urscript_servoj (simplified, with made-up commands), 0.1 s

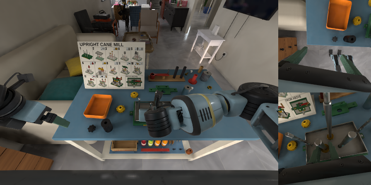R joints 103 24 -99 127 34 -96 105, 451 -56 70, 64 0 -77, -1 -100 0, 26. L joints 117 80 -79 143 93 -92 53, 342 311 185, 16 -2 -99, -18 -98 -1, 110. Torso joints 423. Base. Head 0 48. Camera 184 0 509, 67 0 -74, 0 -100 0
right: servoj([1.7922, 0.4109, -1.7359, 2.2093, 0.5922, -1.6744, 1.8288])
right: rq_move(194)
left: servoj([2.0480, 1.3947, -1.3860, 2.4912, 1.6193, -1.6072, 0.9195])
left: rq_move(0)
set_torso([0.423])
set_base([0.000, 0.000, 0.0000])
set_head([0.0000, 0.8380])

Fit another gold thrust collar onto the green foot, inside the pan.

right: servoj([1.7508, 0.4064, -1.7794, 2.1810, 0.5219, -1.6476, 1.8421])
right: rq_move(254)
